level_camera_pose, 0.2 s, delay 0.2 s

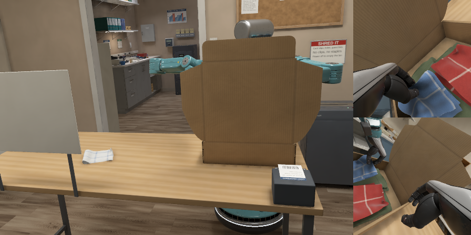R 103 314 1354, 4 99 -16, 23 -17 -96, 36, tips 15 22 124, 21 72 125, 4 72 125. L 385 414 1271, 4 99 16, 22 -16 96, 0, tips 17 -42 123, 21 -57 125, 4 -57 125. Base. Camera 536, -2 27 96, 100 7 0
R526579588504599484523483404036t500500500i500500500m500500500 L596604568504599516522484596000t500500500i500500500m500500500 B500500500

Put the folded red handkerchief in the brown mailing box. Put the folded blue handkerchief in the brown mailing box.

R526578588504599484523483404036 L595608563504599517522483596000t499493498i500508497m500503498
